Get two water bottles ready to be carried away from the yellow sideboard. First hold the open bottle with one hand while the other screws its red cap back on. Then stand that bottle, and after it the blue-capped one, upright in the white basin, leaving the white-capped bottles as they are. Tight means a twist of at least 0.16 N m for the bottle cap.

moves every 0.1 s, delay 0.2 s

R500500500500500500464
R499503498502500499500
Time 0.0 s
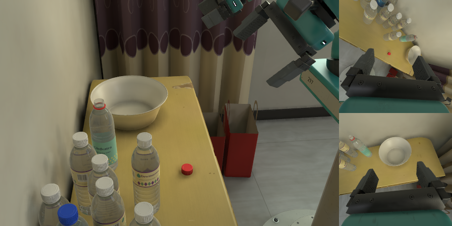C534 R525590507418557501498495600094 L535567382432573507456452576094

R497509494504500497500
R495517489507499493500
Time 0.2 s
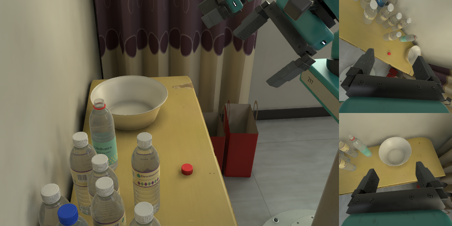C534 R525590507418557502498494600086 L535567382432573507456452576094

R493525484510498490500
R492531480512498488500
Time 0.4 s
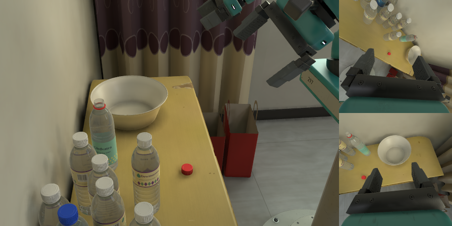C534 R524593505420560504498490599068 L535567382432573507456452576094

R492534477512498486500
R493536475511497485500
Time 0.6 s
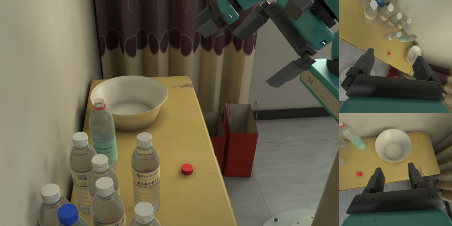C534 R522599501425566508495482598058 L535567382432573507456452576094

R493538472510496485500
R494539469509495484500
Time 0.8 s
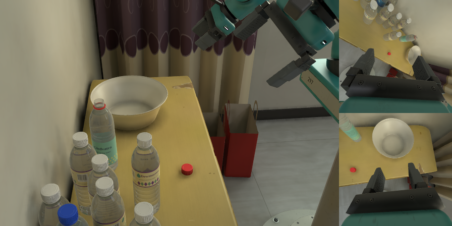C534 R521606496433573513491474596058 L535567382432573507456452576094

R495539467508495483500
R495539465506495483500 L500504502499501499500
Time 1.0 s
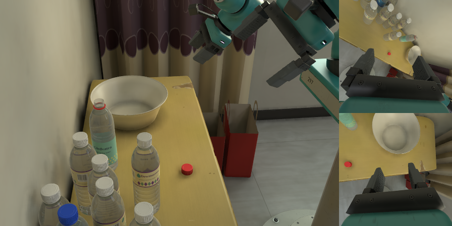C534 R519615490441579517485469594058 L535567382432573507456453576094

R496541463504494483500 L499511505498503497500
R497540461502494484500 L498521509496505494500
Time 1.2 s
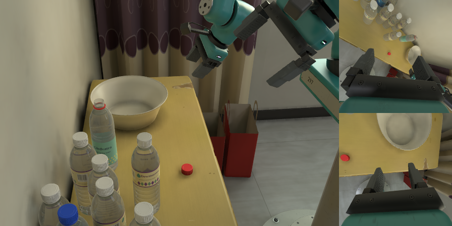C534 R518623482451585520477466591058 L535567382432573507456453576094

R497539461500494485500 L498530513493506491500
R497539460498493485500 L497535515490508490500
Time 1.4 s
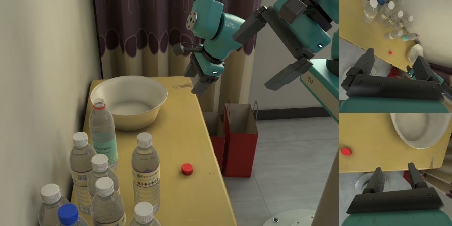C534 R517632474462590520469467589058 L534570384435576507457456579094

R497537460497493485500 L497537515489509490500
R496537458496493486500 L496538515487509491500
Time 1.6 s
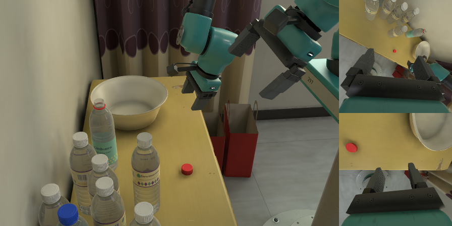C534 R516641465472594518461471588058 L534577387441580505458464583094

R496536459494493488500 L495536515486508493500
R496536460493493489500 L494535514486508494500
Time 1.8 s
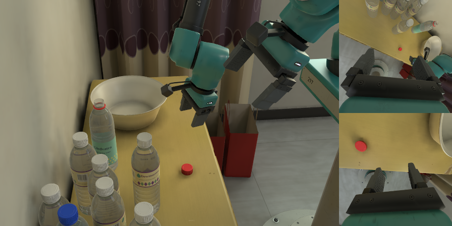C534 R515649456482597515454478586058 L533586390447585502462475589094

R497534461493494490500 L494532512487508496500
R497527468493495493500 L494524510489507498500
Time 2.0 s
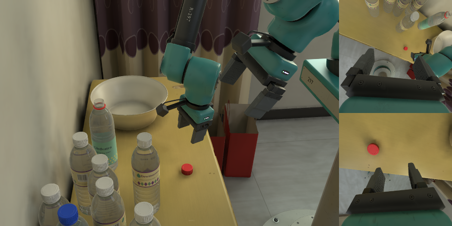C534 R514657447490599510448487584058 L532594393451587496467486594094

R498518479494496495500 L495516507492504499500
R498510488 L497509504495502499500
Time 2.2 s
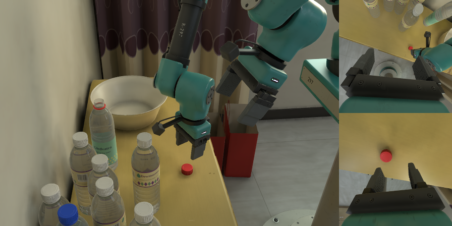C534 R513664438497600504443495582058 L531601395453588490473496596094

R499503496
hold
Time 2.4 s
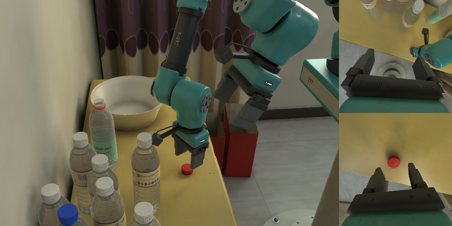C534 R513668434500600501441499581058 L530603397453587487475501597094

R500500501 L501500500
R500500501500500500491
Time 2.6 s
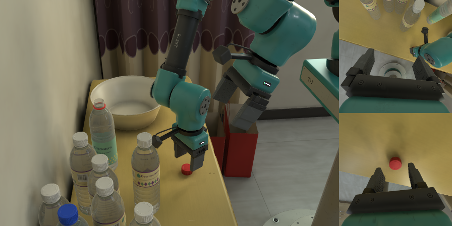C534 R513668433500600500441500581058 L530604397453587486476502597094

R500503500
R500508500500500500491
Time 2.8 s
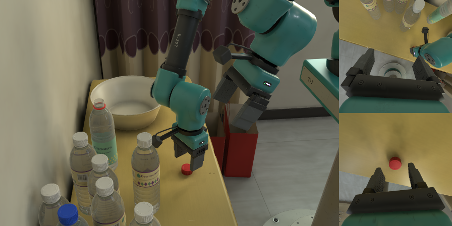C534 R513668434500600500441500581058 L530604397453587486476502597094

R499513500
R499515499
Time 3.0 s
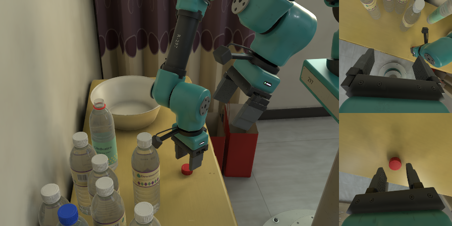C534 R513669434500600500441500581047 L530604397453587486476502597094

R499515499
R500512500
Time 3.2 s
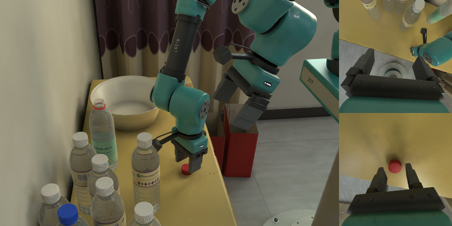C534 R512672434500600500441500581047 L530604397453587486476502597094

R500507500
R500503500
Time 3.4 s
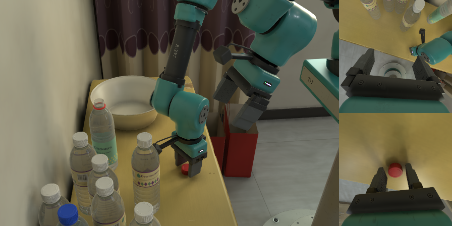C534 R512676433500600500441500581047 L530604397453587486476502597094

hold
R500500500500500500460
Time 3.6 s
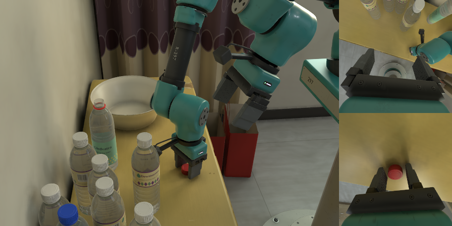C534 R512677433500600500441500581047 L530604397453587486476502597094

R500500500500500499460
R500500500500500499460
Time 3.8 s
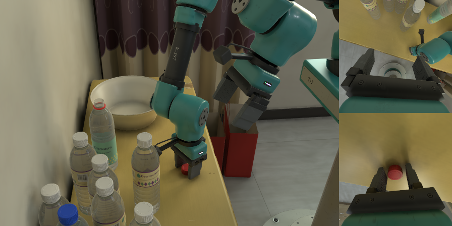C534 R512677433500600500441500581047 L530604397453587486476502597094

R500500500500500500462
hold
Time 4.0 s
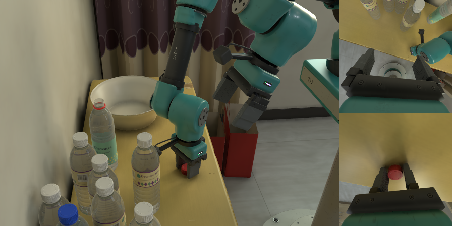C534 R512677433501600500441500581033 L530604397453587486476502597094

hold
hold
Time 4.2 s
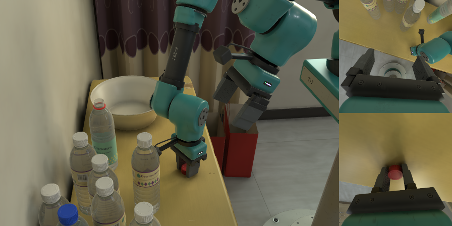C534 R512677433500600500441500581032 L530604397453587486476502597094

hold
R500491500
R499481500500499500500
R496469502500496500500
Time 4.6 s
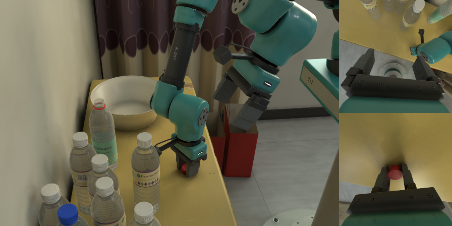C534 R512677433500600500441500581032 L530604397453587486476502597094

R494462504501492500500 L499501501
R490460506502487500500 L498505503498502501500
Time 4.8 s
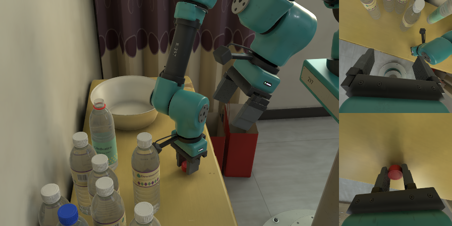C534 R512673433500600500441500580032 L530604397453587486476502597094

R486463507502484499500 L496511505495504501500
R484465507502482499500 L492518509492506501500
